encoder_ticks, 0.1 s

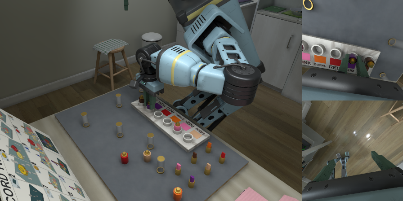R joints 8 125 39 110 123 -88 38, 438 -345 246, 0 0 -100, 0 -100 0, 110. L joints -22 90 54 135 90 -90 80, 342 387 59, -1 0 -100, 57 -82 0, 22. Torso joints 336. Base. Camera 384 1123 614, -5 -81 -59, -100 6 0
2140,3468,2490,3298,3448,1044,2481,110,1798,3071,2658,3587,3075,1025,2961,22,336,0,0,2048

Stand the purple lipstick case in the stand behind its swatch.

2140,3468,2490,3298,3448,1044,2481,110,1797,3071,2656,3588,3073,1027,2961,38,336,0,0,2048
